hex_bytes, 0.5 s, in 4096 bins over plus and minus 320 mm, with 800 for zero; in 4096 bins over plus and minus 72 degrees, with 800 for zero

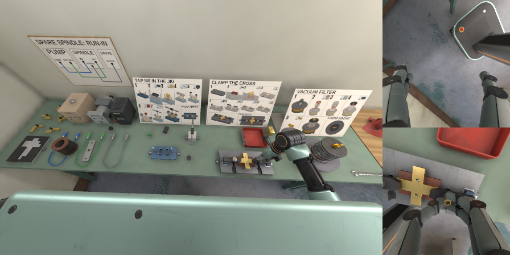R 377 670 223, 0 100 -1, 97 0 25, 0, tips 0 -11 145, 12 7 146, -12 7 146. L -328 777 -2, 0 100 0, 75 0 -67, 126, tips 0 75 145, 12 -74 147, -12 -74 147. Base. Camera 1609, 0 84 54, 100 0 0

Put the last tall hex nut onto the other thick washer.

80F8087FB8037FDDC8FFF800800800800800800800800800800800800800800800000800800800800800800800800800800800800
